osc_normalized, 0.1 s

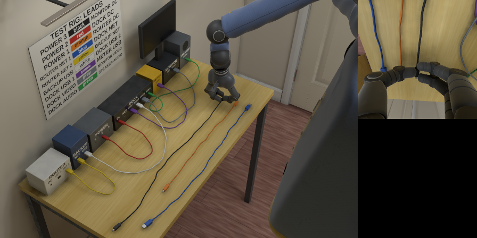R 654 -558 38, 1 -22 -98, 100 4 0, 2, tips 0 -14 158, 15 9 160, -15 12 162. Base. Camera -13 810 1370, 39 -61 -69, -84 -55 0

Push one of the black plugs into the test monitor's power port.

[0.030, -0.002, 0.043, 0.002, 0.000, 0.111, 1.00, 0.000, 0.000, 0.000, 0.000, 0.000, 0.000, 0.000, 0.000, 0.000, 0.000, 0.000, 0.000]
